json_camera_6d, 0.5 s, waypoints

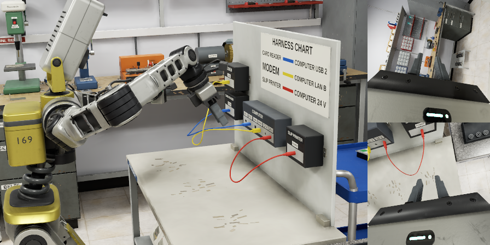R 106 -9 1567, 52 78 34, 25 24 -94, 31. L -59 -154 2199, 41 -25 88, 4 97 25, 31. Base. Camera 1514, -4 -97 -25
{"right": {"position": [0.106, -0.009, 1.567], "rotation": [0.816, -0.574, 0.074, 0.251, 0.237, -0.939], "gripper": 0.031}, "left": {"position": [-0.059, -0.154, 2.199], "rotation": [0.913, 0.065, -0.403, 0.042, 0.967, 0.251], "gripper": 0.031}, "base": [0.000, 0.000, 0.000]}

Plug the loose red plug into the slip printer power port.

{"right": {"position": [0.105, -0.010, 1.567], "rotation": [0.821, -0.566, 0.078, 0.251, 0.235, -0.939], "gripper": 0.031}, "left": {"position": [-0.059, -0.154, 2.199], "rotation": [0.913, 0.065, -0.403, 0.042, 0.967, 0.251], "gripper": 0.031}, "base": [0.000, 0.000, 0.000]}
